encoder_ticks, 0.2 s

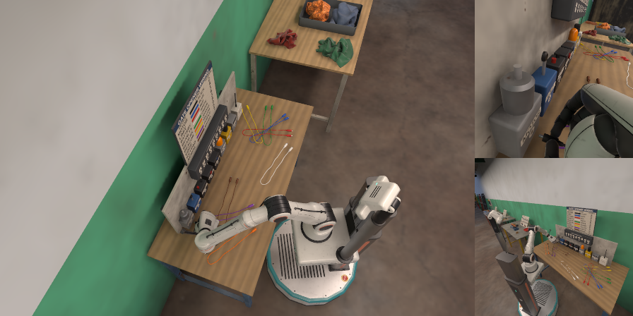R joints -10 37 92 -71 76 137, 711 -69 43, 39 -16 -91, -37 -93 0, 0, tips 26 51 155, 26 79 157, 9 64 89, -15 62 79, -32 59 72. Torso joints 466. Base. Camera 426 547 1819, 2 -50 -87, -100 5 -5
1935,2468,3089,1240,2917,3601,0,26,51,155,26,79,157,9,64,89,-15,62,79,-32,59,72,466,0,0,2048

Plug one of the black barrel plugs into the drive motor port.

1941,2480,3069,1239,2917,3592,0,26,57,153,27,74,154,9,64,89,-14,62,79,-31,59,72,466,0,0,2048
